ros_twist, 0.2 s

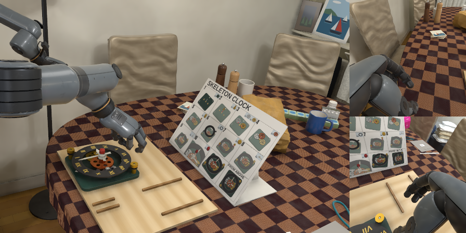R 491 -307 178, 26 28 -92, 54 -84 -11, 61, tips 16 8 124, 27 85 125, 6 86 124, -13 40 67. L 496 167 175, 18 -51 -84, -87 -48 10, 13, tips 16 -26 123, 25 -67 125, 6 -43 74, -13 -40 67. Base. Camera -12 -1092 736, 59 68 -44, 79 -61 11

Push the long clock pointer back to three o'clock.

right_twist: {linear: {x: 0.022, y: -0.136, z: 0.044}, angular: {x: 0.37, y: -0.24, z: -0.27}}
right_gripper: {position: 0.062}
right_thumb: {thumb_x: 0.000, thumb_y: 0.000, thumb_z: 0.000}
right_index: {index_x: 0.000, index_y: 0.000, index_z: 0.000}
right_middle: {middle_x: 0.000, middle_y: 0.000, middle_z: 0.000}
right_ring: {ring_x: 0.000, ring_y: 0.000, ring_z: 0.000}
left_twist: {linear: {x: 0.000, y: 0.000, z: 0.000}, angular: {x: 0.00, y: 0.00, z: 0.00}}
left_gripper: {position: 0.014}
left_thumb: {thumb_x: 0.000, thumb_y: 0.000, thumb_z: 0.000}
left_index: {index_x: 0.000, index_y: 0.000, index_z: 0.000}
left_middle: {middle_x: 0.000, middle_y: 0.000, middle_z: 0.000}
left_ring: {ring_x: 0.000, ring_y: 0.000, ring_z: 0.000}
cmd_vel: {linear: {x: 0.000, y: 0.000}, angular: {z: 0.00}}
